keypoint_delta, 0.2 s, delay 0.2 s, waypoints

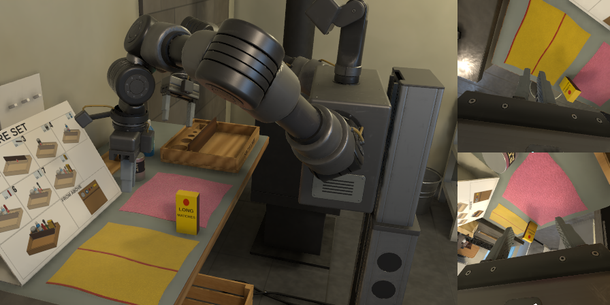R -138 445 1246, -4 83 -56, 75 40 52, 76. L -187 415 782, -8 100 0, 4 1 100, 14. Base. Camera 638, 1 40 92, 100 -3 0

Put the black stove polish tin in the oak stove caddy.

R457557423460550597392502671 L500500501
